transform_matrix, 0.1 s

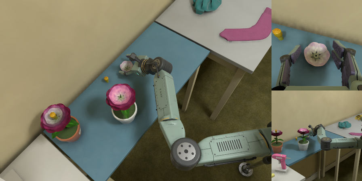R 931 89 40, 82 10 -57, 23 -96 16, 78. Base. Camera 411 483 942, 37 -31 -87, -73 -68 -8
matrix: 0.527 0.233 0.817 0.931 0.264 -0.959 0.104 0.089 0.808 0.161 -0.567 0.040; gripper: 0.078
base: 0.000 0.000 0.000

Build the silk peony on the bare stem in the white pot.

matrix: 0.529 0.225 0.818 0.931 0.259 -0.961 0.097 0.089 0.808 0.161 -0.567 0.040; gripper: 0.060
